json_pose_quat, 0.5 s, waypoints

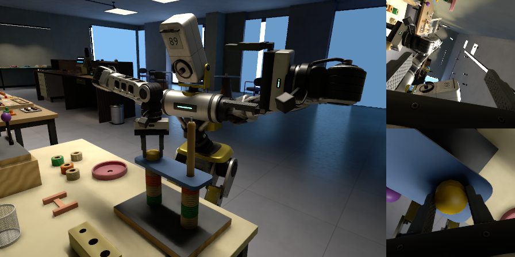R 384 43 220, 0 0 -100, 59 -81 0, 45. L 479 343 499, -1 -100 2, 14 2 99, 110. Base. Camera 972 534 533, -83 -47 -28, -50 87 2
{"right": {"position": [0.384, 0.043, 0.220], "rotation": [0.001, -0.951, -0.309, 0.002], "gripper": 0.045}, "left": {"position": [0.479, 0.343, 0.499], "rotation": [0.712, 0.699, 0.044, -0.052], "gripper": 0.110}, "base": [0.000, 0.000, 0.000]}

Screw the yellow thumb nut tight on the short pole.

{"right": {"position": [0.385, 0.042, 0.220], "rotation": [0.000, -0.972, 0.236, -0.003], "gripper": 0.038}}
